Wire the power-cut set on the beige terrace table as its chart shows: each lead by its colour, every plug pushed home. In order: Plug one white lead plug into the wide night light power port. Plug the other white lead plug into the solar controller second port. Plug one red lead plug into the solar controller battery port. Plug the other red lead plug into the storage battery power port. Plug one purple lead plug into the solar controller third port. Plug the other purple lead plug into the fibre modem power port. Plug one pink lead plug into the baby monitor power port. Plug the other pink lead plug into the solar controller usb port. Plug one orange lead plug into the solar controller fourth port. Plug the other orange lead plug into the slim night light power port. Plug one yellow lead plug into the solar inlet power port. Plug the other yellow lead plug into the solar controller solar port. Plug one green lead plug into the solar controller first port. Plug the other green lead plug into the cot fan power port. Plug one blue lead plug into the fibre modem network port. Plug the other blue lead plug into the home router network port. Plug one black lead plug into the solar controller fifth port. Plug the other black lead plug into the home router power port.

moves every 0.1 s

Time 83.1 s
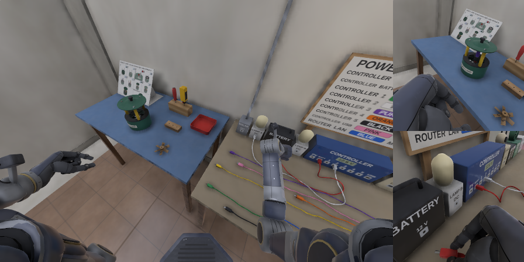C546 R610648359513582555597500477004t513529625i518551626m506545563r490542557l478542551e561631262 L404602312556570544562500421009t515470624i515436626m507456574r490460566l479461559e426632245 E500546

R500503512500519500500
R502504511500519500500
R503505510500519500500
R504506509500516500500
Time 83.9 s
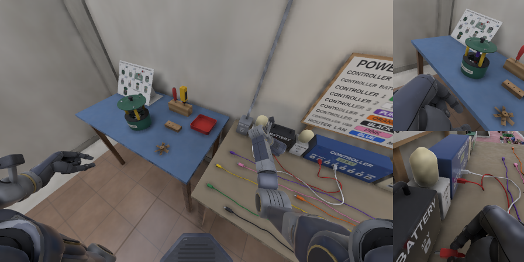C546 R616654367533582546581500442004t513529625i518551626m506545563r490542557l478542551e563622282 L404602312557570544562500421009t515470624i515436626m507456574r490460566l479461559e426632245 E500546

R509509501
R505505500t504515497
R502501500
hold
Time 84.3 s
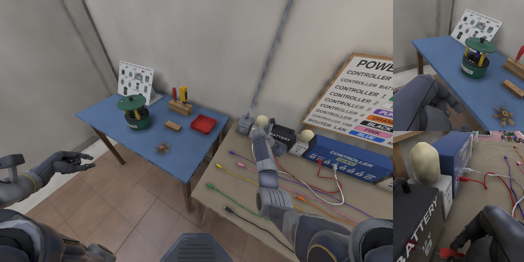C546 R618656367533582546582500442004t514529626i518551626m506545563r490542557l478542551e564621283 L404602312557570544562500421009t515470624i515436626m507456574r490460566l479461559e426632245 E500546

hold
R500500500501503499500
R501499502501506499500
R501499503501508499500
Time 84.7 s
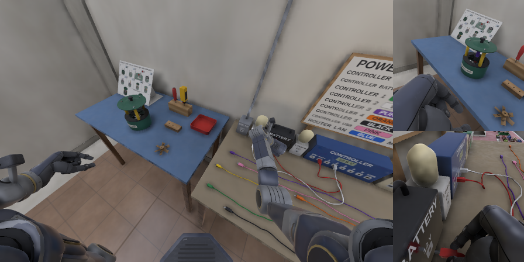C546 R618656368536582545578500437004t514529626i518551626m506545563r490542557l478542551e564620285 L404602312557570544562500421009t515470624i515436626m507456574r490460566l479461559e426632245 E500546

R501499503501507499500
R502500503501504499500
R503499503
R502499502
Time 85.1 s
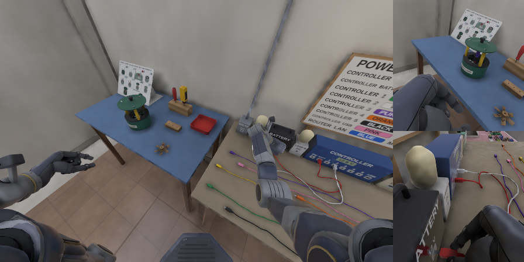C546 R619656370540581544575500433004t513529626i518551626m506545563r490542557l478542551e564617289 L404602312557570544562500421009t515470624i515436626m507456574r490460566l479461559e426632245 E500546

R502499502
R502500502
hold
Rt506517495i501489496
